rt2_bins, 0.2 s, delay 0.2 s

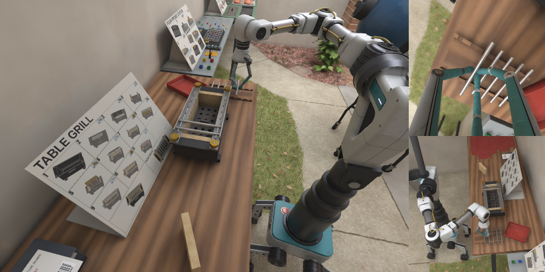R 505 -359 903, -1 0 -100, 99 14 0, 5, tips 0 -14 200, 5 4 199, -5 4 200. Base. Camera 362 583 1462, 22 -68 -70, -94 -34 3

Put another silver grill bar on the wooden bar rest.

0 128 128 128 128 128 128 255 128 128 128 128 128 128 128 128 128 128 128 128
